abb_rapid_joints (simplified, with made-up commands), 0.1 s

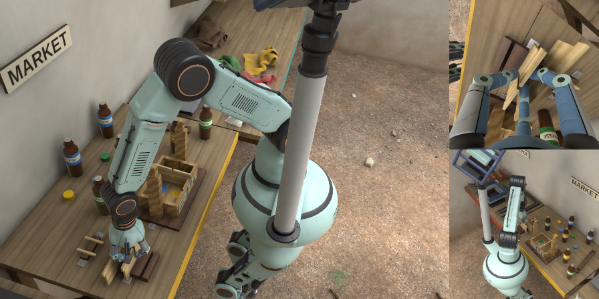R joints -44 42 111 -8 24 52, 320 326 84, -1 0 -100, 100 -1 -1, 21, tips 0 -19 146, 15 9 146, -17 10 146. Torso joints 315. Base. Camera -21 805 1041, 15 -71 -69, -96 -28 8
MoveAbsJ [-44.3,42.4,111.0,-7.7,23.9,51.5], v10, fine, tool0;
g_MoveTo 21.2;
Set_thumb [0.0,-19.0,146.3];
Set_index [14.8,8.7,146.3];
Set_middle [-16.9,10.0,146.2];
Set_torso [315.1];
Set_base [0.0,0.0,0.0];

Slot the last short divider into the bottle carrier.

MoveAbsJ [-44.2,42.9,111.0,-7.9,23.4,51.7], v50, fine, tool0;
g_MoveTo 14.3;
Set_thumb [0.0,-15.0,146.3];
Set_index [10.8,6.7,146.2];
Set_middle [-14.7,8.5,146.2];
Set_base [-0.1,0.1,0.0];
